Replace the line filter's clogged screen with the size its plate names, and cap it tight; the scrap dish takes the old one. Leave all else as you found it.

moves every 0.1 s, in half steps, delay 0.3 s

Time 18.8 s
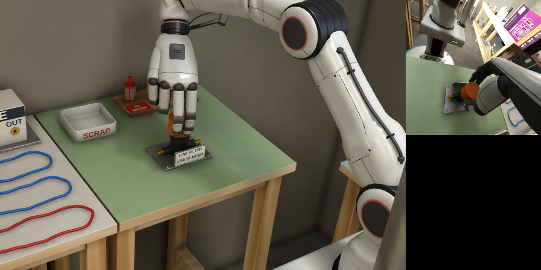C533 R504696569500600500508500400054t522528676i533604678m509603678r486557594l470556584e561616523

R503498499500478500500t502529493i498487497m500487495r500500496l500500496
R503498499500462500500t503538489i498482495m499481493r500500496l501500496
R501498498500444500500i498483496r500500496l501501496
R502498497500430500500t503537490i498481496m500481494r500500496l501501497
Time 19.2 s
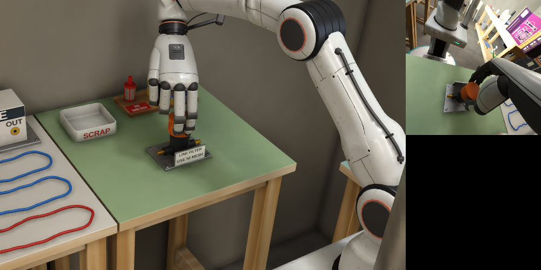C533 R504696569500600500513500401050t522529676i534601678m509601678r486557593l470556584e560616523

R502498497501420498500r500501496l501501497
R503498499501406498500r500501496l500501497
R503498499501396498500
R503500499501390498500t502538489r499501496l500501497
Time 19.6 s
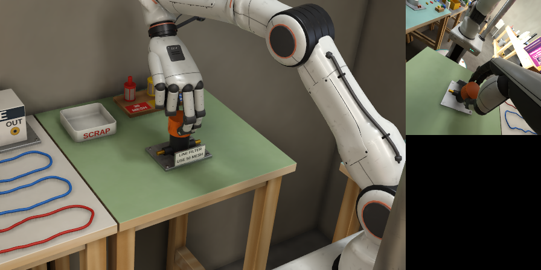C533 R504696569499600500550500413047t522531676i534600678m508600678r486557588l470557579e555619522

R503500499501390498500
R504500498501390498500r500501497l500501497
R504500498502392501500
R504500498502394501500r500502498l500501499
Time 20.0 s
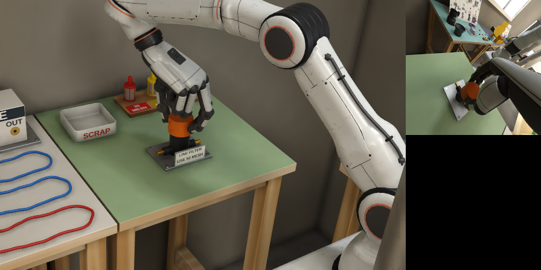C533 R504696569499600499596501471047t522531676i534600678m509599678r486558583l470558575e552614512

R504500498502396501500
R504502498502400501500
R504502498501400503500
R504502498499402502500
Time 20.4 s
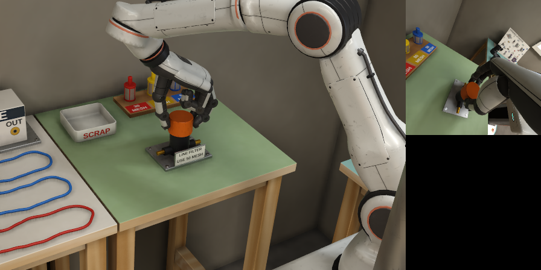C533 R504695569500600500586500550047t522531676i534599678m509599678r486559580l469559572e562601497

R504502498499402502500
R505502496499414504500
R505502496499430504500
R505504496498440503500
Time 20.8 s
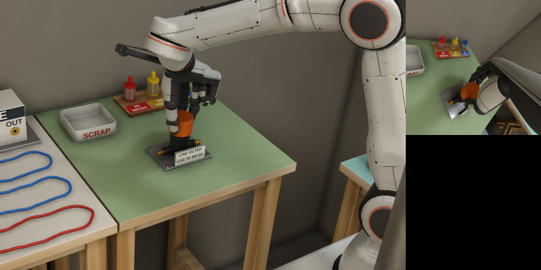C533 R504695569501600500527500596047t523531676i534599678m509599678r486560580l469560572e580591487

R505504496498448503500
R505502496499470504500
Rt500538489r499501499
hold
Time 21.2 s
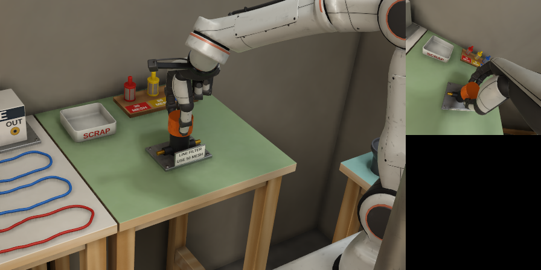C533 R504695569502600500470500595047t523531676i534600678m509599678r486560580l469560572e592588481

R504504498497502501500
hold
hold
R504502498497504501500t500527494i498487497m500487496
